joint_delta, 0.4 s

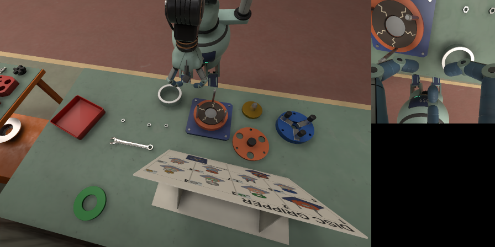R joints 12 9 111 3 50 109, 400 -82 147, 0 0 -100, -53 -85 0, 43, tips 0 -33 136, 23 14 132, -24 14 132. Torso joints 224. Base. Camera 817 -82 614, -48 -1 -88, 1 100 -2

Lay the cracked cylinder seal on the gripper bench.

R453516473487509654487t500504497i498499500m503499499
